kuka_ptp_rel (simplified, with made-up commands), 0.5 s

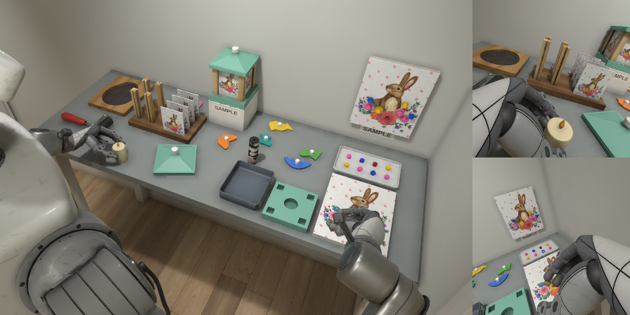R joints 6 39 19 111 -117 70 -139, 571 -327 209, 26 70 -67, 94 -34 0, 30, tips 15 27 134, 25 74 135, 6 74 135, -11 74 131. L joints -35 53 -13 124 -18 -22 126, 414 385 48, 51 -59 -62, -75 -66 0, 37, tips 14 -22 134, 26 -75 136, 7 -75 136, -11 -43 71. Torso joints 798. Base. Camera 38 -484 892, 52 48 -71, 69 -72 3

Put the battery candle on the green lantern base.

L: PTP_REL {A1 0.73, A2 2.32, A3 -0.62, A4 3.90, A5 1.38, A6 -4.18, A7 0.24}
L: GRIP(18.1)
L: SET_thumb({thumb_x 0.6, thumb_y -13.9, thumb_z -3.0})
L: SET_index({index_x -1.1, index_y 7.1, index_z -2.0})
L: SET_middle({middle_x 0.0, middle_y 5.9, middle_z -2.2})
L: SET_ring({ring_x -0.6, ring_y 0.3, ring_z -5.8})
